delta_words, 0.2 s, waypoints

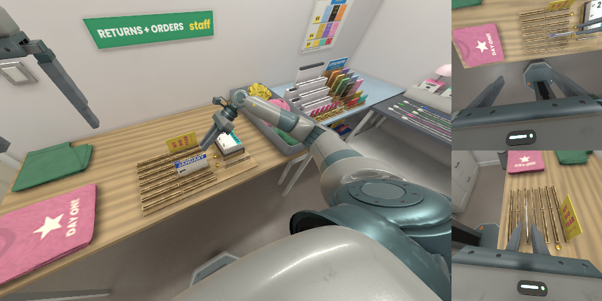R -100 494 463, -62 70 -35, -31 19 93, 24. L -325 184 210, 0 100 0, 89 0 46, 128. Base. Camera 1463, 0 75 66, 100 0 0

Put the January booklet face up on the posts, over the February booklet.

R left 15 down 10 near 10 tipaway 8 ccw 7 tipright 2 L right 0 tipaway 0 B500500500
